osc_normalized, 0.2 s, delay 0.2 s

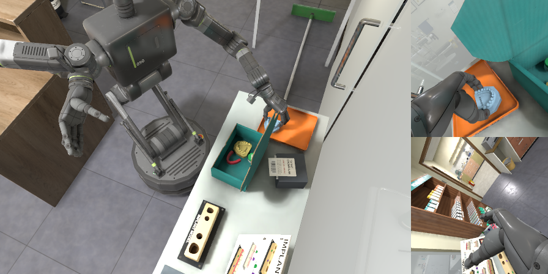R 404 -366 522, 99 -2 -10, -6 -93 -36, 96, tips 15 -12 123, 21 106 124, 4 106 125, -13 107 122, -28 104 102. L 527 280 41, 7 -9 -99, -95 -32 -4, 51, tips 15 -13 125, 24 -77 125, 6 -80 125, -10 -40 61, -21 -40 56. Base. Camera 900 -376 1135, -41 30 -86, 67 74 -5

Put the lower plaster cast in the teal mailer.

[0.002, 0.002, 0.000, 0.000, 0.000, 0.000, -1.00, 0.000, 0.000, 0.000, 0.000, 0.000, 0.000, 0.000, 0.000, 0.000, 0.000, 0.000, 0.000, 0.000, 0.000, 0.000, -0.164, -0.163, 0.145, -0.140, 0.069, 0.062, 0.26, 0.000, 0.000, 0.000, 0.000, 0.000, 0.000, 0.000, 0.000, 0.000, 0.000, -0.002, -0.012, 0.000, 0.000, -0.006, 0.000, 0.000, 0.000]
